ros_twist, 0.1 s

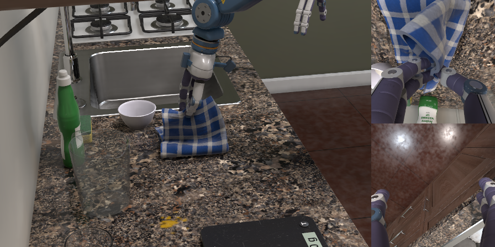R 660 -224 136, 0 0 -100, 0 100 0, 126, tips 0 -75 146, 12 74 147, -12 74 147. L 659 397 105, 19 17 -97, -74 67 -3, 0, tips 0 9 146, 12 -7 147, -12 -5 147. Camera -115 1414 733, 54 -70 -46, -80 -60 -3

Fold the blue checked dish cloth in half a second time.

right_twist: {linear: {x: 0.000, y: 0.000, z: 0.000}, angular: {x: 0.00, y: 0.00, z: 0.00}}
right_gripper: {position: 0.126}
right_thumb: {thumb_x: 0.000, thumb_y: 0.000, thumb_z: 0.000}
right_index: {index_x: 0.000, index_y: 0.000, index_z: 0.000}
right_middle: {middle_x: 0.000, middle_y: 0.000, middle_z: 0.000}
left_twist: {linear: {x: 0.002, y: 0.002, z: 0.008}, angular: {x: 0.00, y: 0.00, z: 0.00}}
left_gripper: {position: 0.000}
left_thumb: {thumb_x: 0.000, thumb_y: 0.000, thumb_z: 0.000}
left_index: {index_x: 0.000, index_y: 0.000, index_z: 0.000}
left_middle: {middle_x: 0.000, middle_y: 0.000, middle_z: 0.000}
